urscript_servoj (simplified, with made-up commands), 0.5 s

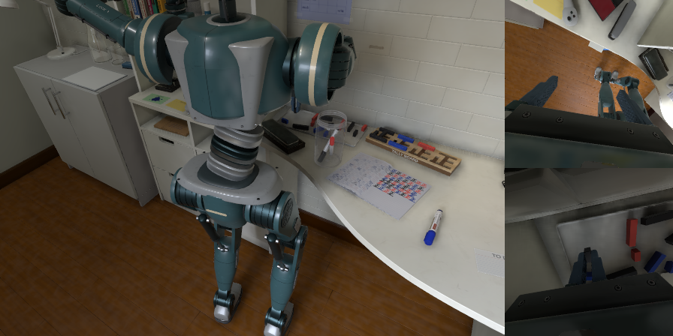R joints 77 0 -112 47 95 -65 57, 549 -19 46, 1 -1 -100, -15 -99 0, 10. L joints -1 112 14 128 -65 87 -140, 313 337 354, 0 0 -100, 0 -100 0, 110. Torso joints 416. Base. Camera -684 -364 756, 71 33 -63, 38 -92 -5
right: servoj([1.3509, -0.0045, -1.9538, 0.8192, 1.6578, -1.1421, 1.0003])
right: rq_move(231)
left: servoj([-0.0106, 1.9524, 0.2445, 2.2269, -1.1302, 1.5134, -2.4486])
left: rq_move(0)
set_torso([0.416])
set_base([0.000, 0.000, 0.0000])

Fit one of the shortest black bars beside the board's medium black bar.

right: servoj([1.4643, 0.2812, -1.9993, 1.1776, 1.6485, -1.1064, 0.7796])
right: rq_move(254)
left: servoj([-0.0107, 1.9533, 0.2456, 2.2258, -1.1288, 1.5140, -2.4493])
set_base([0.000, 0.000, 0.0001])
